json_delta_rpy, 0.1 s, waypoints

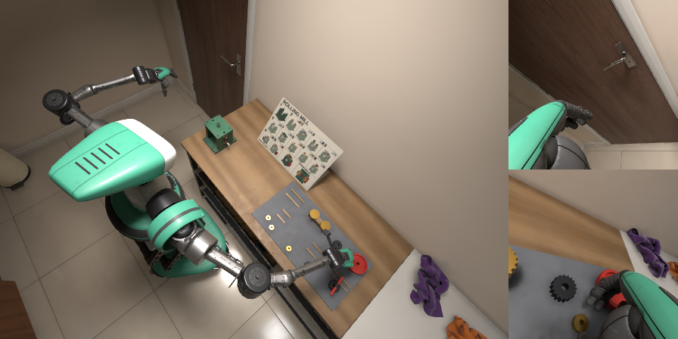R 505 -673 49, 0 0 -100, 86 -50 0, 35, tips 15 22 125, 24 72 125, 6 72 125, -10 40 66, -21 39 60. L 384 485 258, 18 11 -98, -85 -48 -21, 96, tips 15 12 123, 21 -106 124, 4 -106 125, -13 -107 122, -28 -104 102. Base. Camera 46 -489 1187, 35 31 -88, 76 -64 7

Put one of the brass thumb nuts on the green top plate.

{"right": {"position": {"x": 0.4, "y": 0.0, "z": -25.7}, "rotation": {"roll": -0.1, "pitch": -0.1, "yaw": 0.0}, "grip": 0.37, "thumb": {"thumb_x": 0.1, "thumb_y": 0.1, "thumb_z": 0.0}, "index": {"index_x": 0.6, "index_y": 0.7, "index_z": 0.4}, "middle": {"middle_x": 0.0, "middle_y": 0.2, "middle_z": 0.1}, "ring": {"ring_x": -0.1, "ring_y": 0.9, "ring_z": 0.0}, "little": {"little_x": 0.5, "little_y": -0.1, "little_z": -0.1}}, "left": {"position": {"x": 0.0, "y": -0.2, "z": 0.3}}, "base": {"forward": -0.2, "left": 0.6, "turn_left": 0.0}}
